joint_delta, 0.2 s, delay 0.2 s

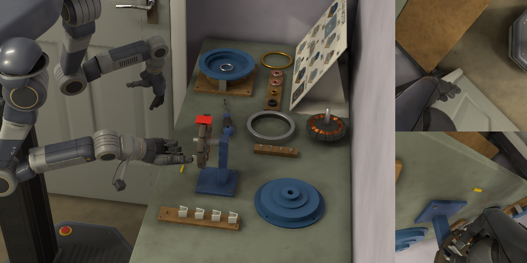R joints -17 -17 4 121 28 -43 -156, 457 -92 911, 100 7 -1, -5 71 -70, 2, tips 16 34 124, 16 58 126, 6 43 75, -10 40 67, -22 39 60. L joints -42 -16 75 102 4 -101 -40, 188 423 743, -71 19 -68, -69 1 73, 96, tips 15 12 123, 21 -106 124, 4 -106 125, -12 -107 122, -28 -104 102. Torso joints 575. Base. Camera 719 -1451 2082, -14 78 -61, 99 17 0

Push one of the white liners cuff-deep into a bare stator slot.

R500498506501510497492498t501508498i500500500m500500500r500500500l501500499 B500500500
